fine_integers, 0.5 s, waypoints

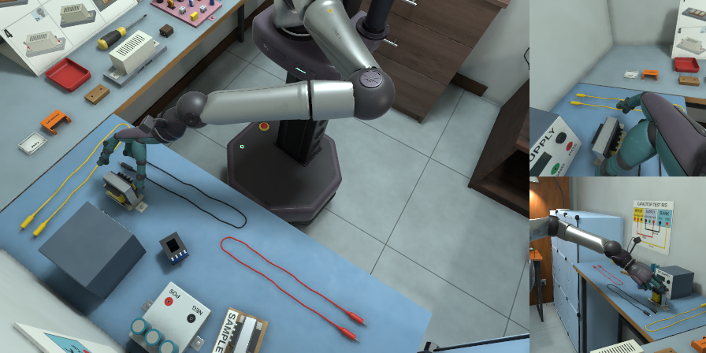R 637 -49 91, 67 11 -73, 16 -99 -1, 96, tips 16 -11 123, 24 102 125, 6 102 125, -10 40 61, -22 40 55. Camera 767 441 839, -40 -28 -87, -65 76 6
63687,-4864,9108,-28573,-2197,-11182,9600,1597,-1107,12332,2365,10225,12546,622,10158,12501,-986,4047,6093,-2192,4022,5504

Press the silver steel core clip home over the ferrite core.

59062,-5646,16757,-28582,-2173,-11156,9528,1497,-707,12432,2390,10454,12438,620,10052,12514,-982,4047,6467,-2100,3896,5833
